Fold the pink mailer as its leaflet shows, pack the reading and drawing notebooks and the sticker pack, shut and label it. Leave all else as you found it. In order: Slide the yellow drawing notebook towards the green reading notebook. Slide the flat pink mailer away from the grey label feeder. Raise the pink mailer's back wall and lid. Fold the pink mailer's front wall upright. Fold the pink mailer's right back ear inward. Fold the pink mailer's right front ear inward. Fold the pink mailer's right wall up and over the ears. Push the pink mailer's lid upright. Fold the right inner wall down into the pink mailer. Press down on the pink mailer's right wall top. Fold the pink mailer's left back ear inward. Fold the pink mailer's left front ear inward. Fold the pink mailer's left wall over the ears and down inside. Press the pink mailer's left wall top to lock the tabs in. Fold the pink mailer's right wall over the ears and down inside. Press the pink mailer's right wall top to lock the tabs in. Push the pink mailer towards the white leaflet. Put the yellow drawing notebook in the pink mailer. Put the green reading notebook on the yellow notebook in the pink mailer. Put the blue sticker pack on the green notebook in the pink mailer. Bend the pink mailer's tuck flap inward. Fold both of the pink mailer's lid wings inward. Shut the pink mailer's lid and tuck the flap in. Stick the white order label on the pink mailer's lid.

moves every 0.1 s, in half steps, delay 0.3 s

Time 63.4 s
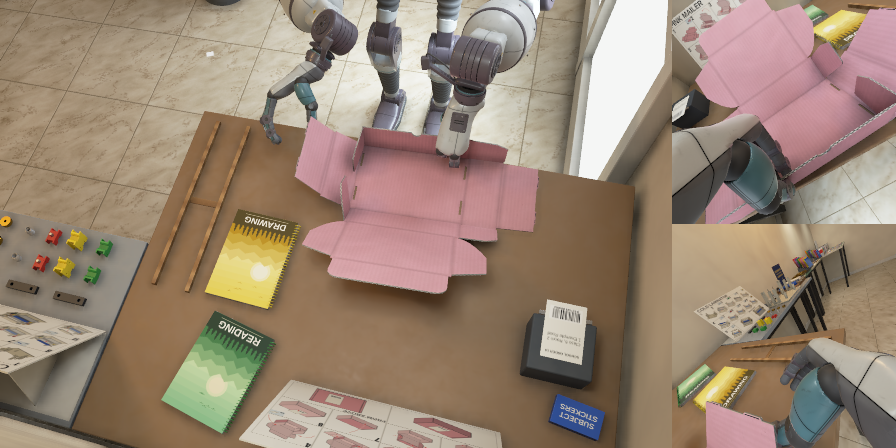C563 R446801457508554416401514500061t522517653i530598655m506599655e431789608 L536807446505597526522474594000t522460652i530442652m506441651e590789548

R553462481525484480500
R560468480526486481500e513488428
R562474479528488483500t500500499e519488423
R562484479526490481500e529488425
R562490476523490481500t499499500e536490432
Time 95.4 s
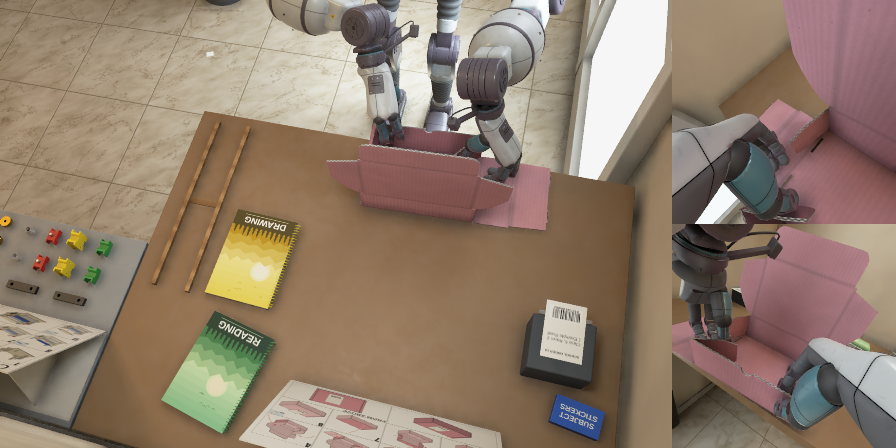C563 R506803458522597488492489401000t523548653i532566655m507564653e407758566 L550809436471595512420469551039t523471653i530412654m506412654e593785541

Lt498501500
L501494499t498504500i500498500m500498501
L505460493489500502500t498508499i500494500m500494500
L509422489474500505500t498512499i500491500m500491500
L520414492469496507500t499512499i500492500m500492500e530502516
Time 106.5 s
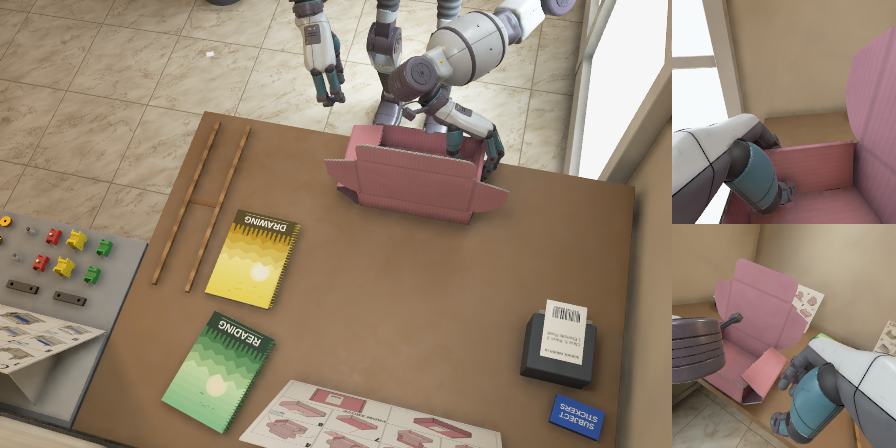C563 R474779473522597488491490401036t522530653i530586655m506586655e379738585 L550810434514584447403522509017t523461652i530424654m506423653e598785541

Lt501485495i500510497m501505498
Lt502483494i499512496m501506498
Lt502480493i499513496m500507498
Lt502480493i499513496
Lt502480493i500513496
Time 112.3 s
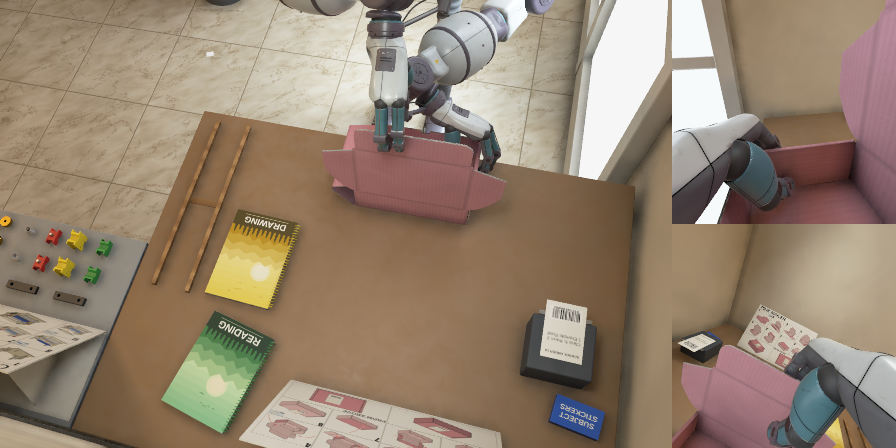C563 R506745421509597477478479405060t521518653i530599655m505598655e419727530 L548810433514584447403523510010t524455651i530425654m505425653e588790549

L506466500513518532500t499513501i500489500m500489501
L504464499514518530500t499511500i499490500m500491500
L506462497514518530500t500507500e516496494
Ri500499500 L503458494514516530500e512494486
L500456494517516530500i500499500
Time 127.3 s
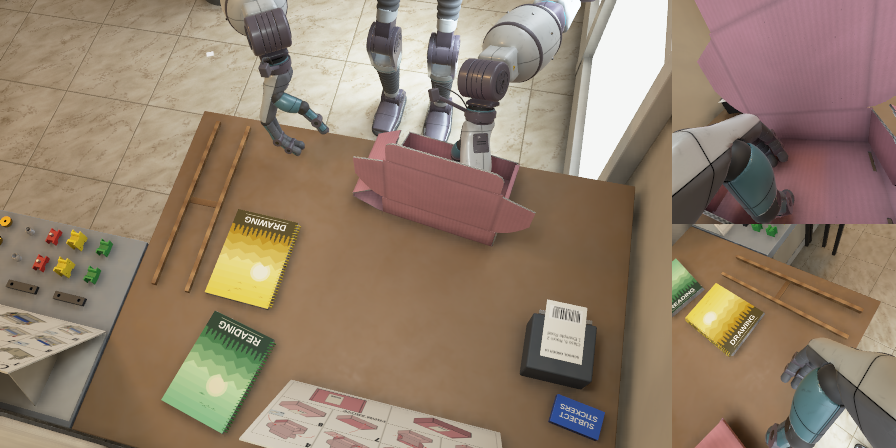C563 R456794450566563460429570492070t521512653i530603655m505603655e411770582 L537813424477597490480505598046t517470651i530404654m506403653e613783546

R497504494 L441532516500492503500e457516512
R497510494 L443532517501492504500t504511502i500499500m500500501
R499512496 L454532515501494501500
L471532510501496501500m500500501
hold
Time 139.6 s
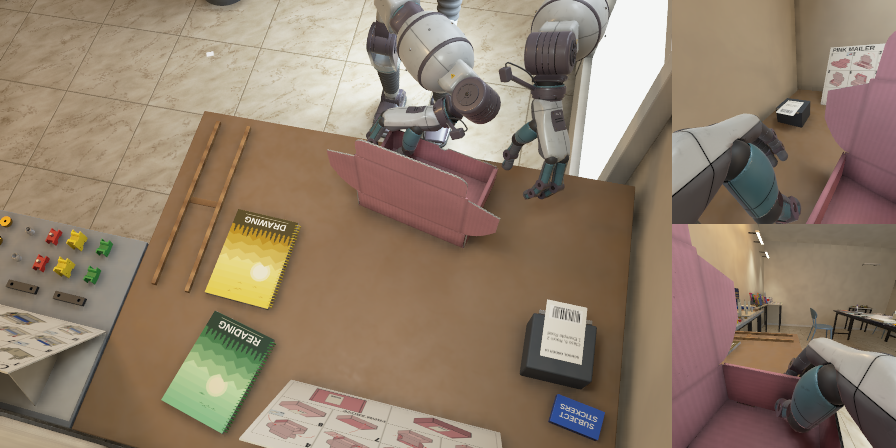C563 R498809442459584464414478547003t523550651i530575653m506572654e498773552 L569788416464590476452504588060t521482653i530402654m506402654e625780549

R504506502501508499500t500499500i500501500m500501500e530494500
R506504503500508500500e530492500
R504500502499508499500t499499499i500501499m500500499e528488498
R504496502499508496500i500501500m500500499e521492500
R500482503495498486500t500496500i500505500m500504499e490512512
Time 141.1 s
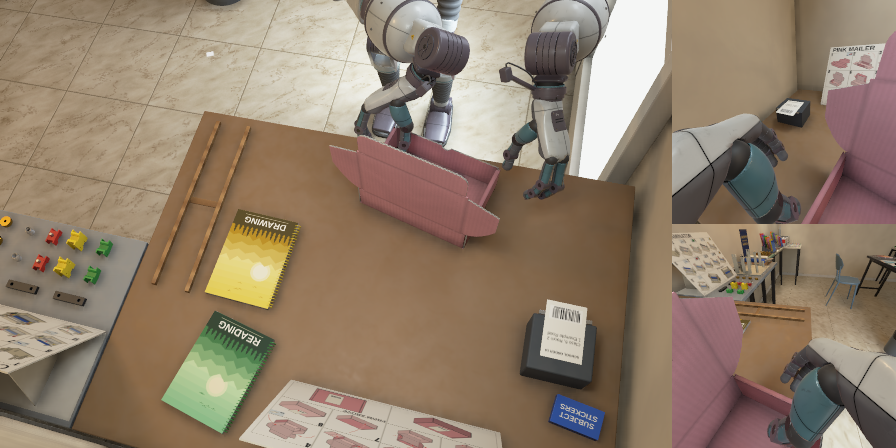C563 R499794443503587451409522535060t521519654i530601654m506597655e481779557 L569788416464590476452504588060t521482653i530402654m506402654e625780549

R542490454512496486500e486446431
R534506463510500493500e487456447
R512526486e473478476
R497534500e465492494
R496530501e468492497
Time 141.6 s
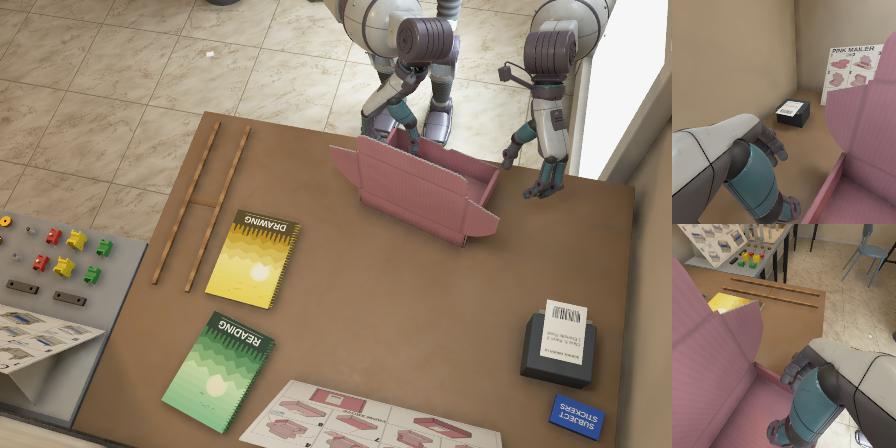C563 R506786435525586455413540528060t522518654i530598654m506598655e469771548 L569788416464590476452504588060t521482653i530402654m506402654e625780549

R497538500m500503501e480500502
R500546497m499507502e492510510
R502544496m499511503
R503540494m498514504
Rm497516504
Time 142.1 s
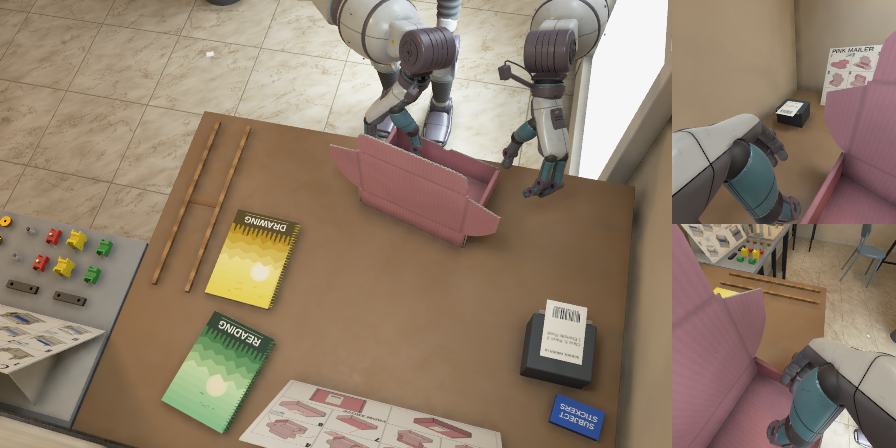C563 R506791435524586456413539529055t522518654i530598654m507589652e462766544 L568788416464590476452504588060t521482653i530402654m506402654e625779549

Rm497518505
Ri499501501m497519505
Rm496521505
Rm496523505
Ri500501500m495525505
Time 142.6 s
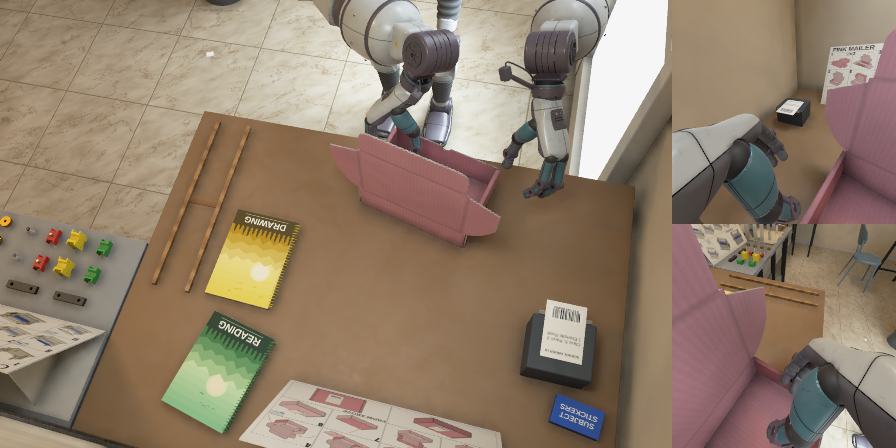C563 R506791436522588458412536530054t522518654i530597654m508588651e462766542 L569788417464590476452504588060t521482653i530402654m506402654e625780550

Rm494526505
R500536497m494528505
R500520497m493529505
R500500497m492529505
R496484501m492527503
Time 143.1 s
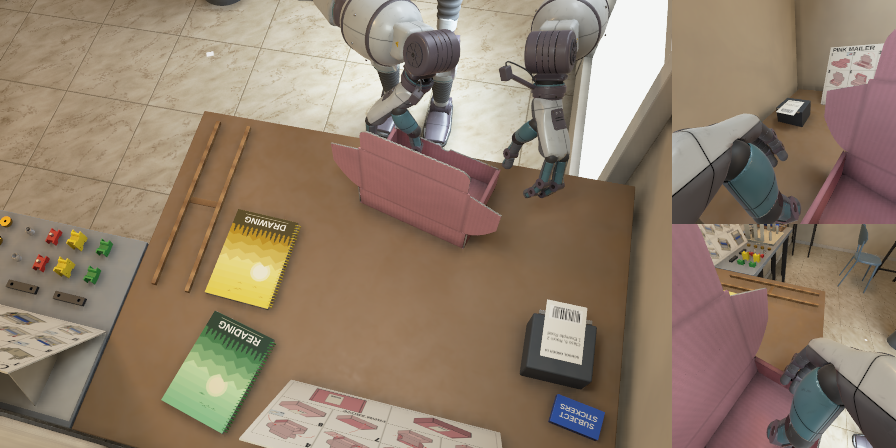C563 R507791435522588457412536530056t522518654i530598655m507591652e462766542 L569788417464590476452504588060t521482653i530402654m506402654e625780549

R494470505e466490498
R490450509m501497500e409442469
R485448513m505482498e393420460
R485472513m506479498e430446477
Re473482495
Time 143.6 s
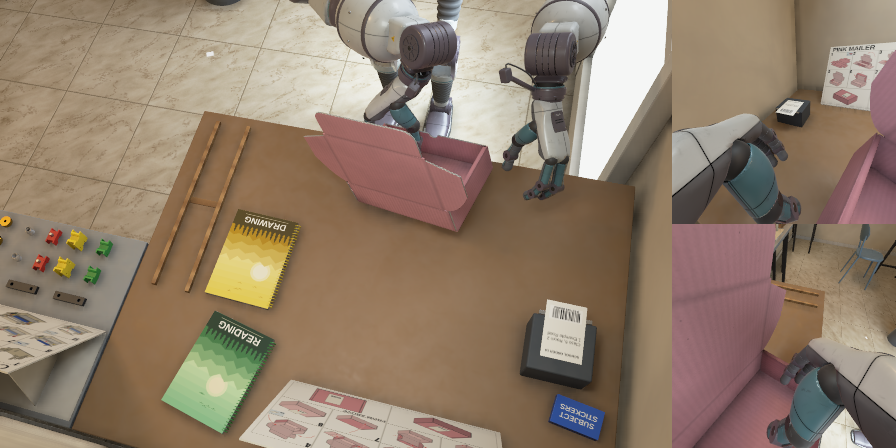C563 R506785436524587456413539529071t522518654i530599655m499621657e460765542 L569788415464590476452504588060t521482653i530402654m506402654e625780549

Rm502494499
hold
hold
hold
R497504503
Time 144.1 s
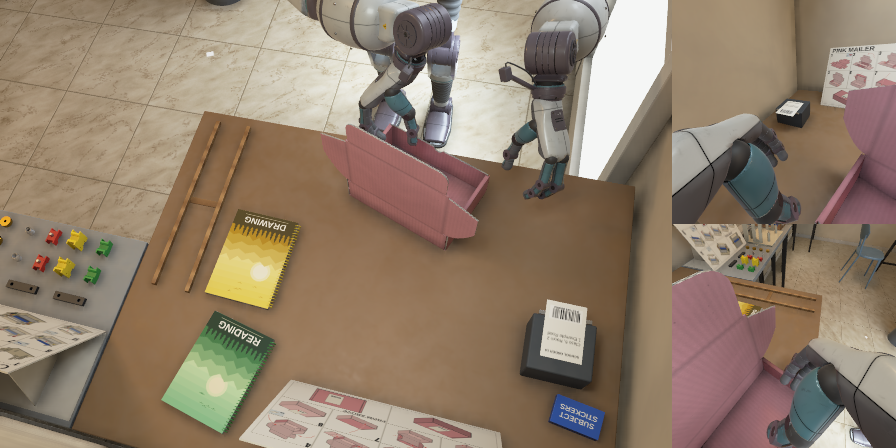C563 R504779438525586455413540529061t522518654i530599655m506599655e445754536 L569788416464590476452504588060t521482653i530402654m506402654e625780549

R497506506m500499500
R498508507
hold
hold
hold
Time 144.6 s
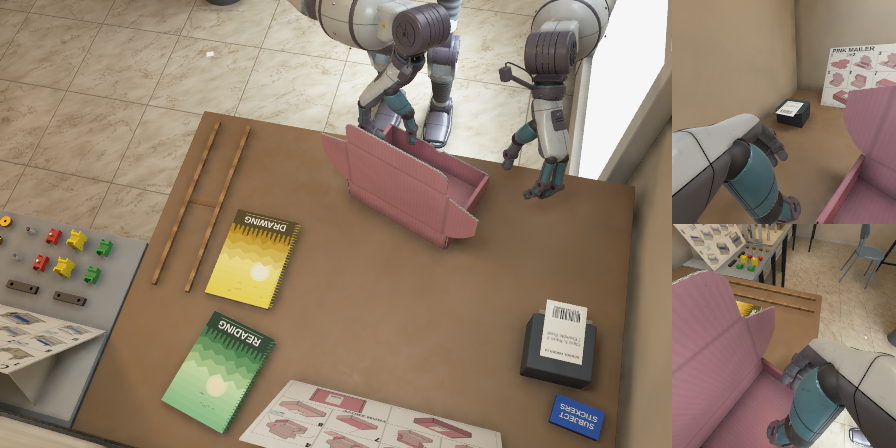C563 R504780439525586456413540529060t522518654i530599655m506599655e444754536 L569788416464590476452504588060t521482653i530402654m506402654e625780549

R500502500t500499500i500501500
Rt499489501i500513498m500507499
Rt498470498i500534492m500524496
Rt499453489i500546485m500546487
Rt500453480i500541482m500550480
Rt501466479i500530482
Rt499483485
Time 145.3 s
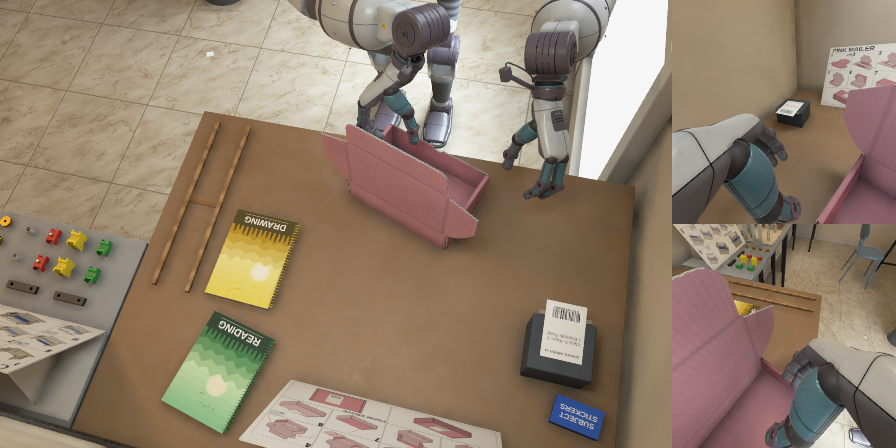C563 R504780439525586456413540529083t521507654i530613653m506607654e444755537 L569788416464590476452504588060t521482653i530402654m506402654e625780549

Rt501493492m500508494
Rt501498497
Rm500503498
R494500503501496499500 L494502514500496500500t500503500i500497500m500497500
R476500509504482496500 L479502551497484503500t500506500i500494500m500494500
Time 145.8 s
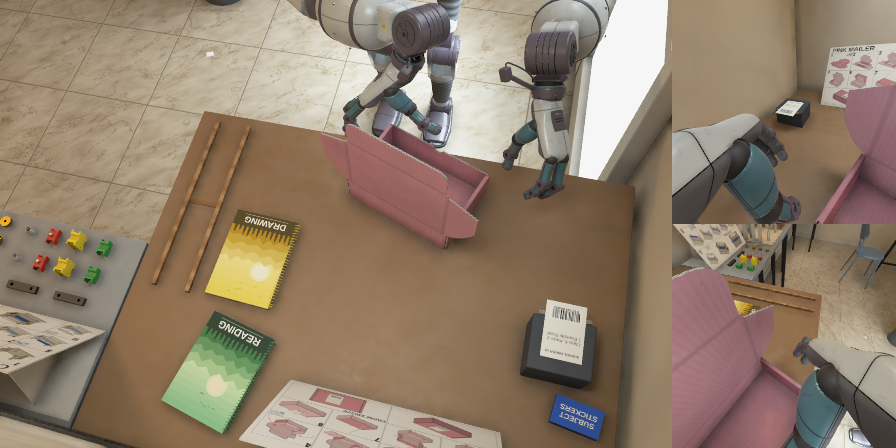C563 R504780439525586456413540529119t520456631i530659631m506657634e444755537 L569788416464590476452504588060t521482653i530402654m506402654e625780549

R454498515507470493500 L463502588496472504500t500509500i500491500m500491500
R442496520507464493500e424490526 L456500606494466505500t500511500i500489500m500490500
R444492519507464493500e424484526 L453498605495464507500t500511500i500489500m500489500
R448496517509464492500e429486529 L456502603497466506500t500512500i500489500m500489500
R450498516510464491500e435486530 L454508598497466506500t500512500i500490500m500489500
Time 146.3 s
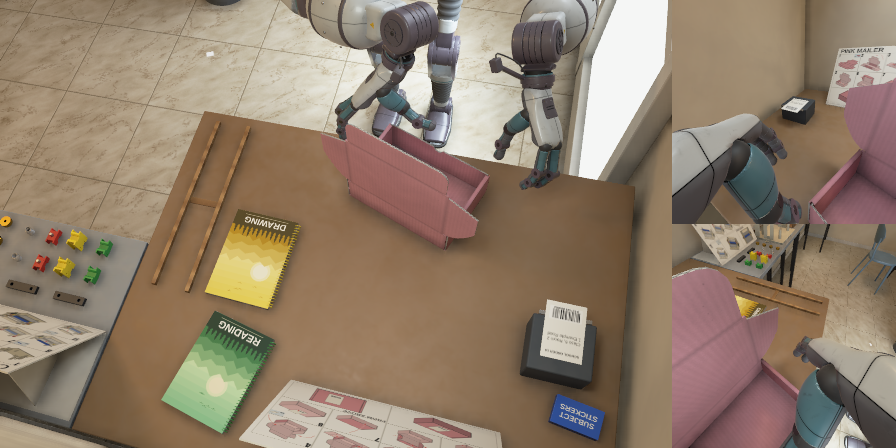C563 R500780440532587462411542520119t521456630i530660630m506660631e438755539 L565788425465589471443504582070t521487653i530397654m505396654e620785557

R450498516509464492500 L450518594497464506500t500511500i500489500m500489500e424530574
R447496516509464492500 L442528585497462506500t500510499m500489500e448518553
R447496516509464492500 L436546569496462504500t500508498i500495500m500491500e479506519
R448496515509464492500 L434562552496464504500i500496500e468508510
R451500515509464492500 L432574538497464506500i500496499e431514522
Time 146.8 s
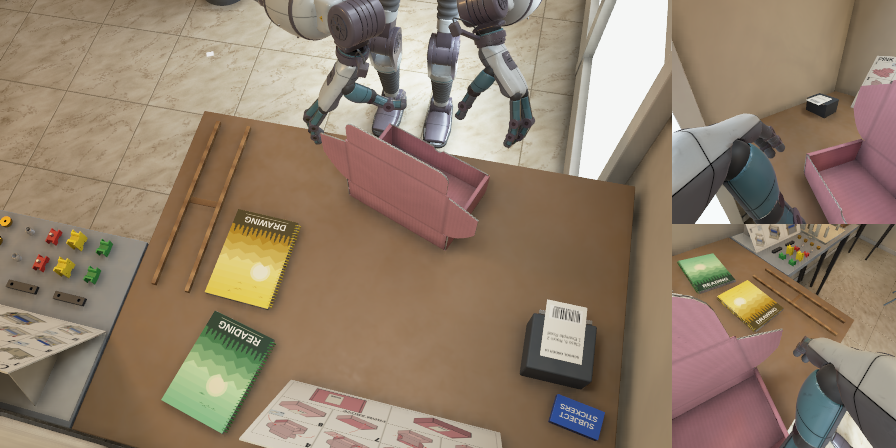C563 R486779446548586482412547493119t521456630i530660630m506660631e419750546 L553789451471585456419503559107t521506654i530379654m505379655e602796579

R451498515509464492500 L431572522498468507500e410512523
R448494515507464493500 L441554494498476504500e421504499
R450498516507464493500 L456538470499486501500e440500476
R454498515509464492500 L468522450e458498460
R454498515509464492500 L476512444e468496453
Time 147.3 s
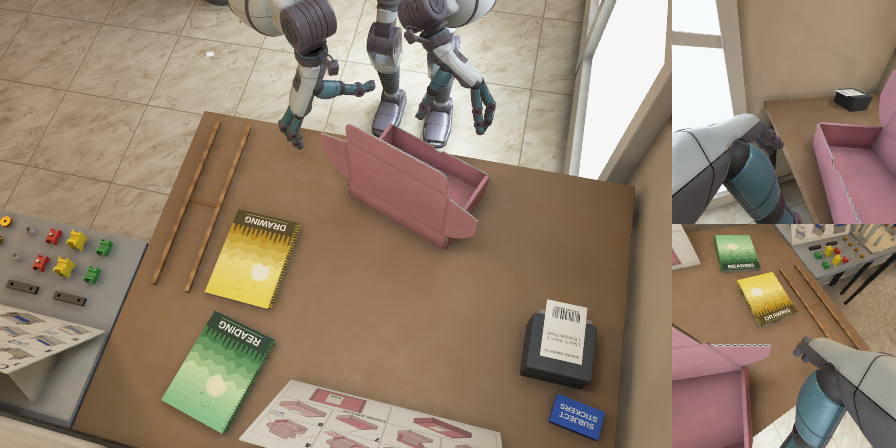C563 R473778451555583507422554468119t521456630i530660630m506660631e406745552 L536804463483581444404500530119t521514652i530374655m505370655e587798585

R451496515509464492500 L476502441e470492449
R453496516509464492500 L474498445e468490450
R453498516507466493500 L474498445e470488452
R455500516507466493500 L474500442e477486442
R461498514506464495500 L472500434e494480422
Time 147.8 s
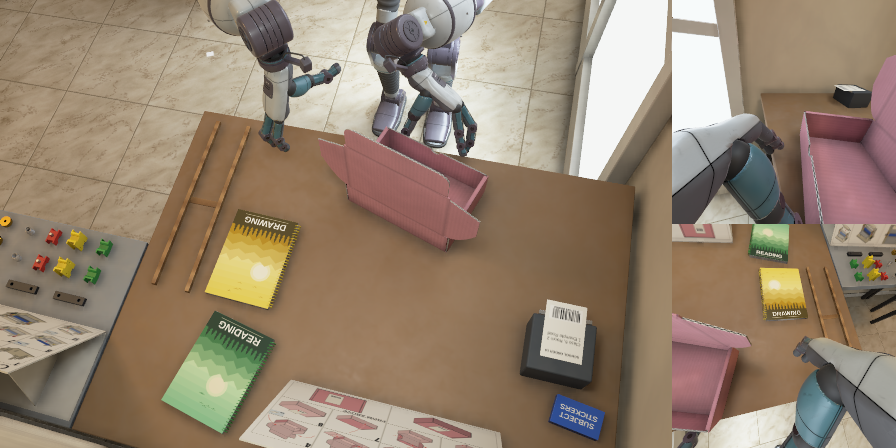C563 R460777457554578532441562449119t521456630i530660630m506660631e398740556 L527810451486581443403500523119t521514652i530374655m505370655e576798575

R467500514503462494500 L469500425e490476417
R474502513499462496500 L467500419e471472424
R482506513496464496500 L460500417e465468423
R488508514493464495500 L460498415e480460410
R492508512492464494500 L463498415i500495498e477458413
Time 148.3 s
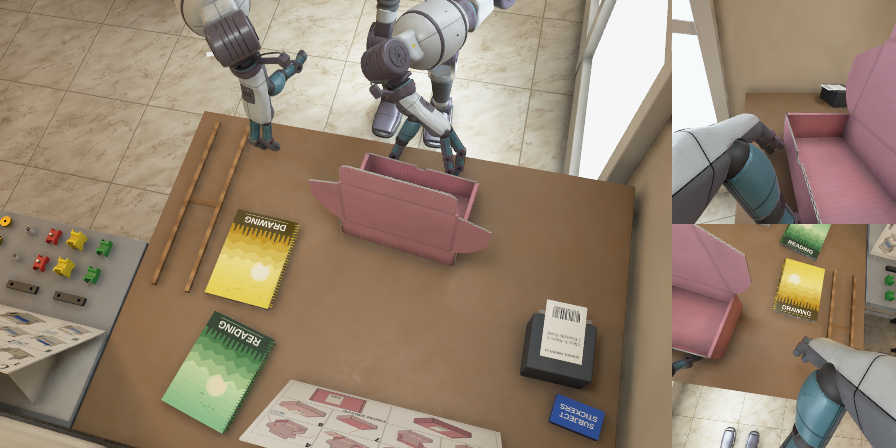C563 R448776462544572553464568436119t521456630i530660630m506660631e394735557 L520810434487581443403500523119t521514651i530374655m505370655e570793557

R495508510490464495500 L466498415i500496499e462456426
R497508511487466495500 L463500415e452454436
R499506511485466495500 L461496413e449448435
R504510513485466495500 L461498416e446444435
R508510512485466495500 L461500416e451436431
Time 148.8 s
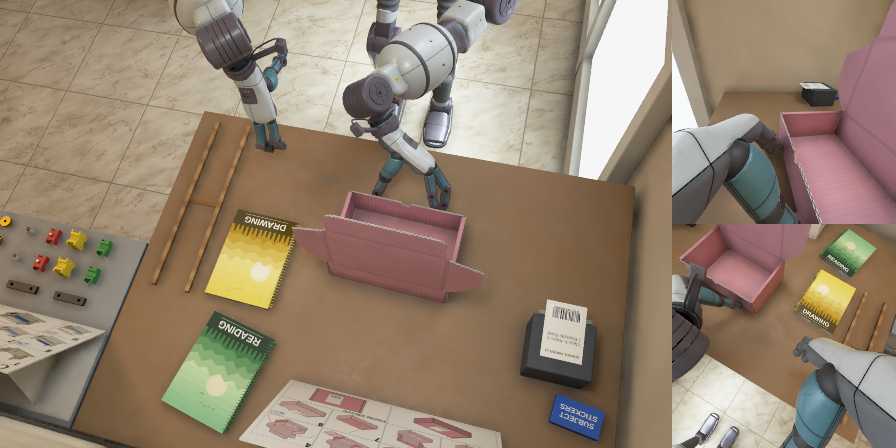C563 R445778465527575561491565424119t521456630i530660630m506660631e392734559 L510810411487581443403500523119t521514651i530373655m505370655e562782536

R507510510485468495500 L461498419e461426425
R509510510485468495500 L466498428e469424428
R511512509483468494500 L473500441e473426435
R512512510483468494500 L477500451e474432448
R509510510485472495500 L483498461e475444461
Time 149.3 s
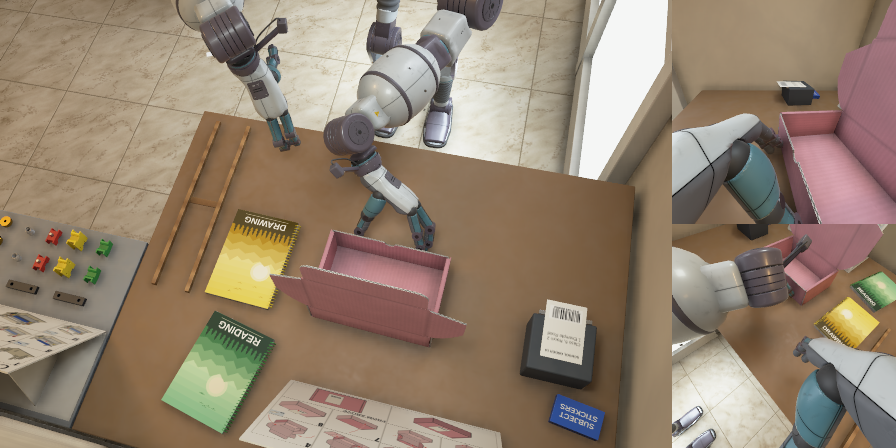C563 R445780468512582555520553417119t521456630i530660630m506660631e389736564 L500810388487581443403500523119t521514651i530370654m505370655e548765517

R507506507492484497500 L491498481e487470480
hold
hold
hold
hold
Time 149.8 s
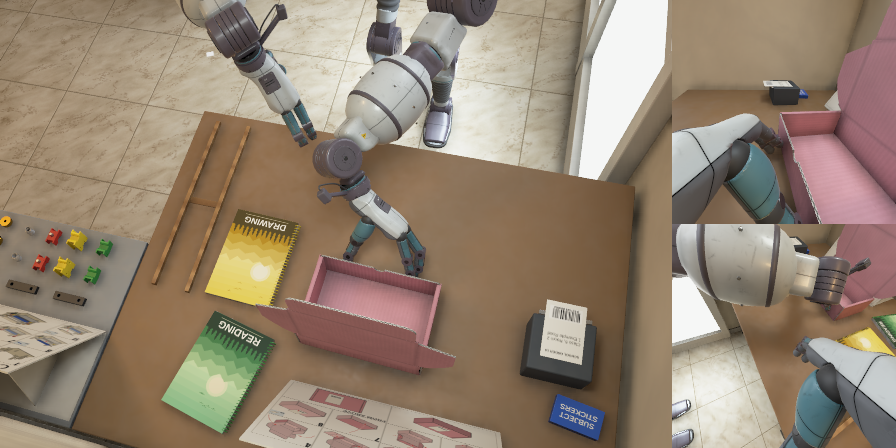C563 R447784470503589546543541419119t521456630i530660630m506660631e387738568 L495810376487581443403500523119t521514651i530370654m505370655e542749504

hold
R499498499
R500496497
hold
hold
hold
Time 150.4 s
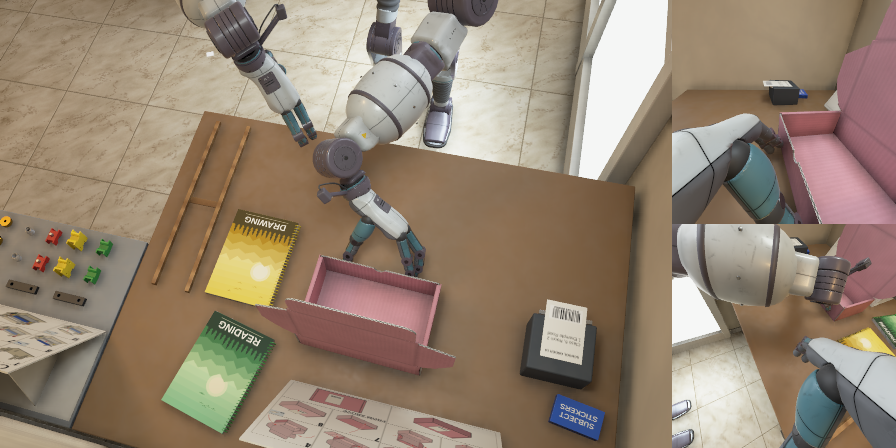C563 R447783470503589546543541419119t521456630i530660630m506660631e388738568 L495809376486581443403500523119t521514651i530370654m505370655e542750504

hold
hold
hold
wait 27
R510504505490486498500 L508486533
R520510507483474496500 L518472565500502500500
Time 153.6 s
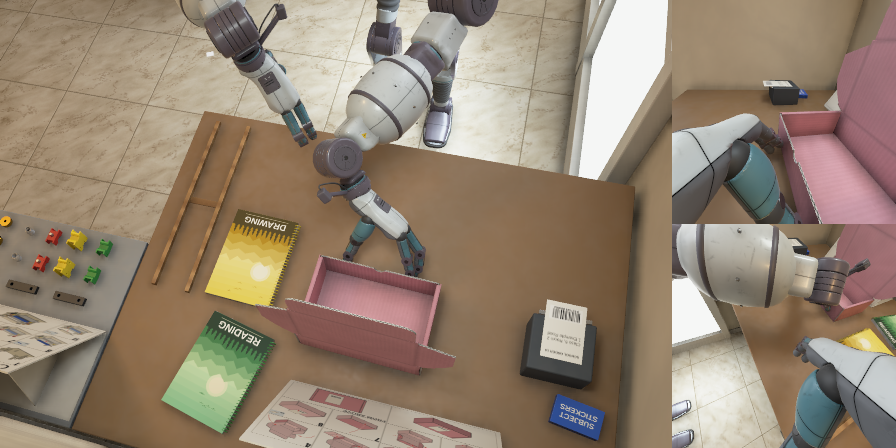C563 R447783470503589546543541419119t521456630i530660630m506660631e388737568 L495809376486581443403500523119t521514651i530370654m505370655e542750504

R525512510482468495500 L528464581504510499500
R524510508480468493500 L529456576507520496500
R521512508480468493500 L528456566510528493500e591544525
R521516508480468493500 L526464561513532491500e588530517
R520514507480468493500 L524460556515534492500e584520512
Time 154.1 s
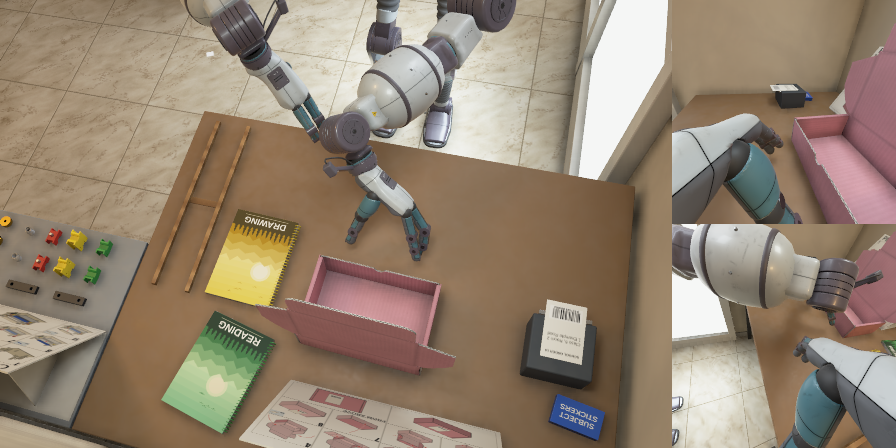C563 R451785470498593536559530425119t521456630i530660630m506660631e387739570 L498803389484582445404500528119t521514651i530370654m505370655e554762511

R521514508482468495500 L524460556515534492500e580514511
R521512508482468495500 L524458556515536492500
R521514508482468495500 L524458556515536492500
R519514509480470493500 L524460556515536492500
R518514508480470493500 L524460556515534492500
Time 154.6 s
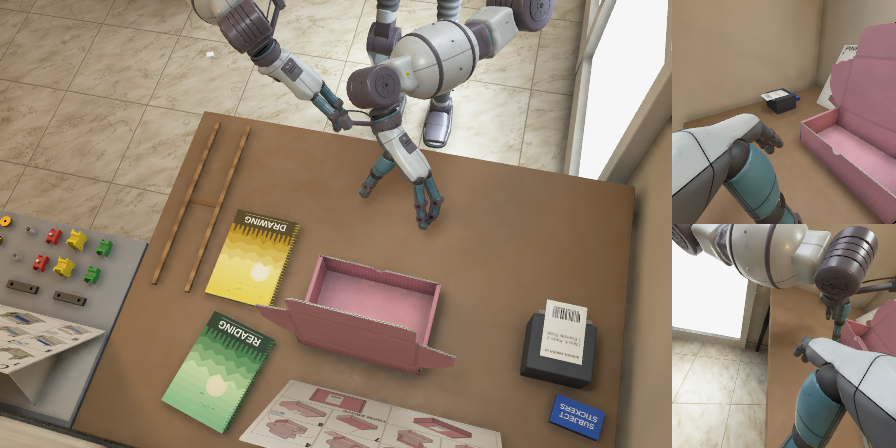C563 R456789472495598517580514442119t521456630i530660630m506660631e387743575 L504792406476589460416502555119t521514651i530370654m505370655e577770516

R518514508482468495500 L522460556515534492500e565488497
R518514508482470495500 L522458556515536492500
R513508505489482497500 L523458555515536492500
R504504502 L523460555515534492500
L522458556515534492500
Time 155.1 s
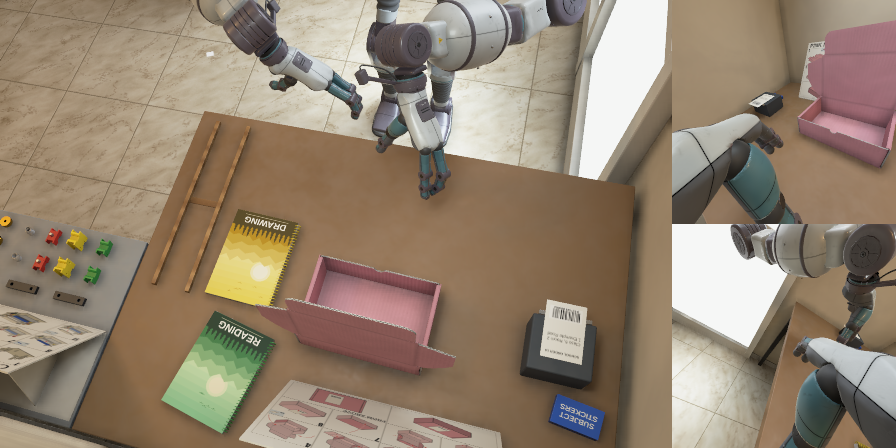C563 R461792473498600498594501467119t521456630i530660630m506660631e387746579 L510782422473594480438499578119t521514651i530370654m505370655e594769517

L522458556515536492500
L522458556515536492500e546474488
L523458555515536492500
L523458555516534491500
L520460555516534491500
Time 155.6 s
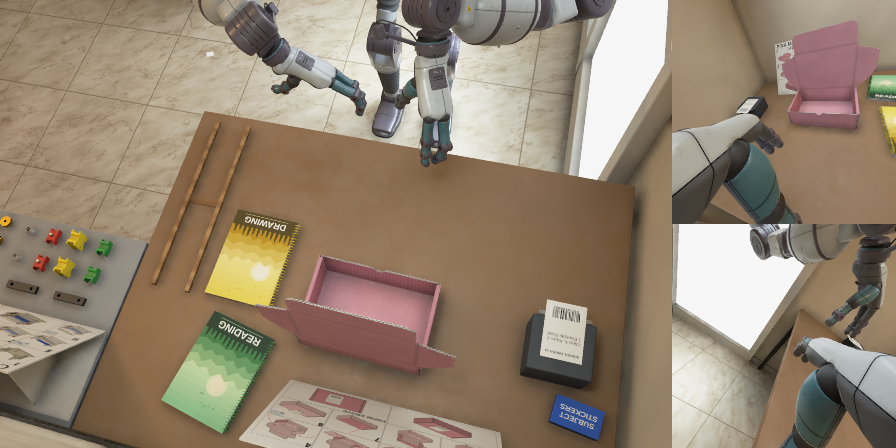C563 R463793473499600494596499472119t521456630i530660630m506660631e388747580 L515771438477597499465493594119t521514651i530370654m505370655e608765517

L519460556515536492500
L519462553513534494500e536464483
L511474533510520496500e528466483
L505490512506508497500
L501500501
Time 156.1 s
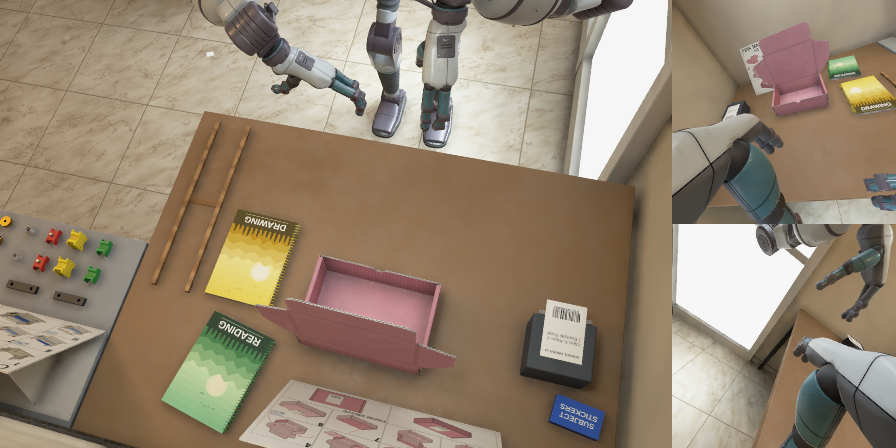C563 R463793473499600495596499471119t521456630i530660630m506660631e387747580 L521760454487598517495483598119t521514651i530370654m505370655e617759514

hold
hold
hold
hold
L501500499
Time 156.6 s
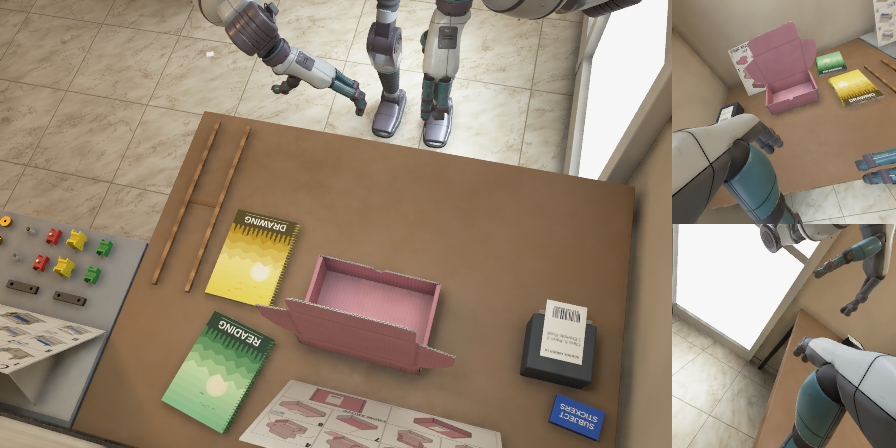C563 R463793473499600495596499471119t521456630i530660630m506660631e388747580 L522758457490597521501479598119t521514651i530370654m505370655e621755512

R500500500
hold
hold
hold
hold
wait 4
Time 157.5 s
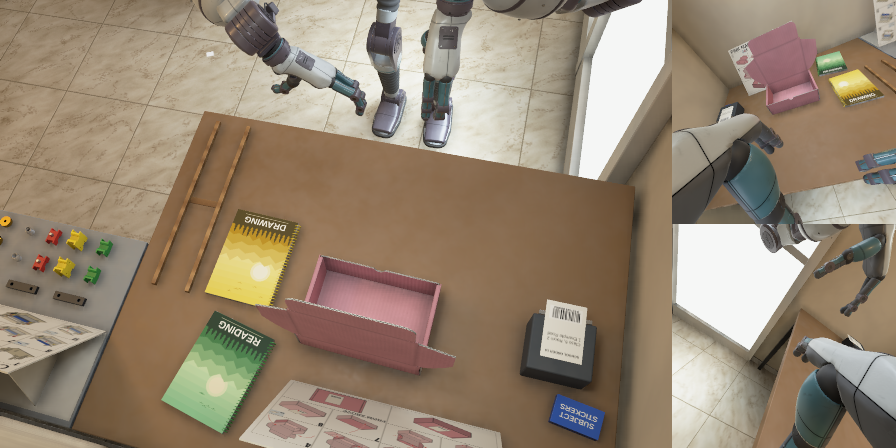C563 R463793473499600495596499471119t521456630i530660630m506660631e388747580 L523758456490597521501479598119t521514651i530370654m505370655e621755512

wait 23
B504500500
B512498500
B522497500
L496504493 B533495500
B542494500
B550493501
B557492501
B562491501
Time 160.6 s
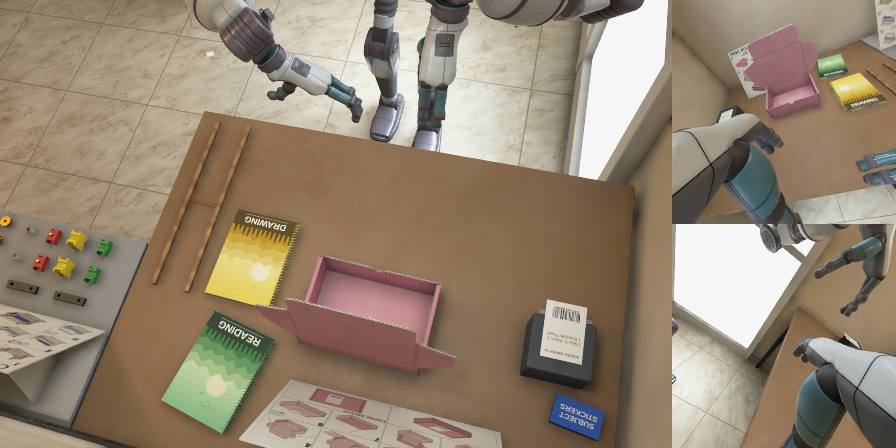C563 R459792466499600494596499471119t521456630i530660630m506660631e384747572 L519758450489597520501480598119t521514651i530370654m505370655e617755504

B565490500
B567490500
B568490500
B567491501
B565491501
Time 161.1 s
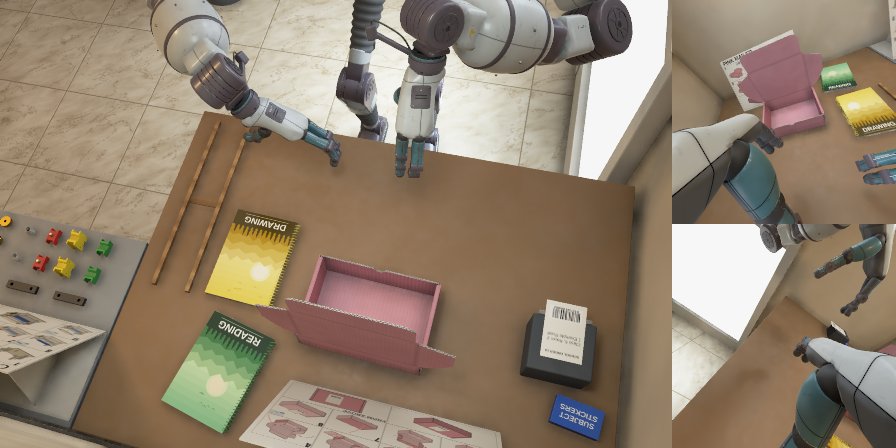C563 R447793437499600494596499472119t521456630i530660630m506660631e371747544 L507758421489597520501479598119t521514651i530370654m505370655e605755476

B561491500
B555492500
B547493500
B539494501
B531496500
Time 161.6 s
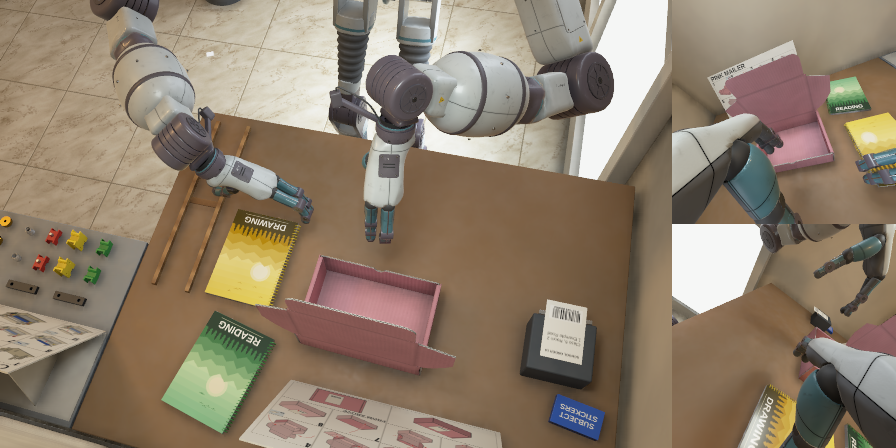C563 R432793404499600495596499472119t521456630i530660630m506660631e357747511 L492758387490597521501479598119t521514651i530370654m505370655e590755444

B521497500
B510499500
hold
hold
hold
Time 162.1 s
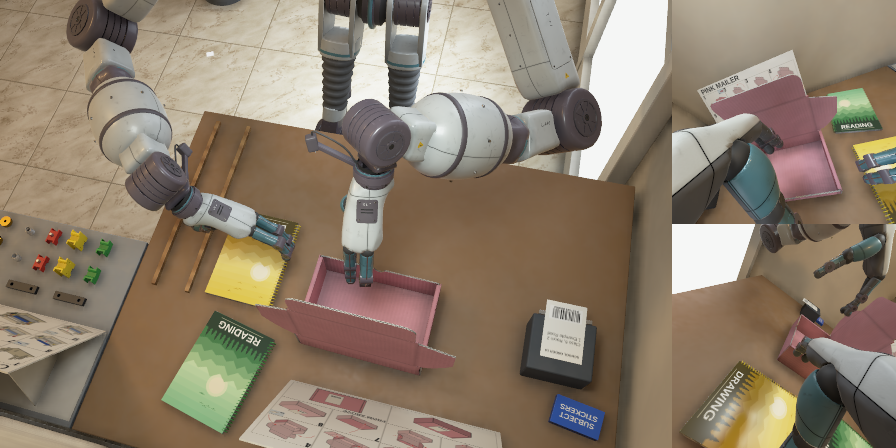C563 R424793386499600495596499472119t521456630i530660630m506660631e349747493 L484758369490597521501479598119t521514651i530370654m505370655e582755425

hold
hold
hold
hold
hold
